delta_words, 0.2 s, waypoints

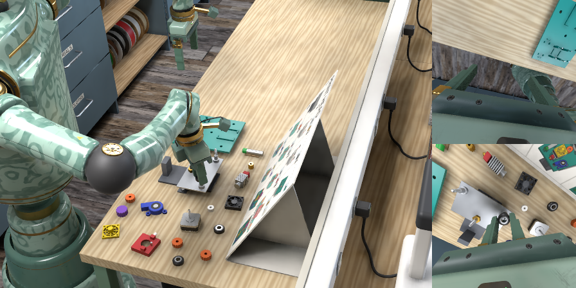R -102 986 1151, 11 99 5, 42 0 -91, 24. L -139 904 1590, 1 100 0, -29 0 -96, 110. Base. Camera 1055, -4 61 79, 100 6 0

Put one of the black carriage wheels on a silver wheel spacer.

R down 5 close 5 L right 0 B500500500
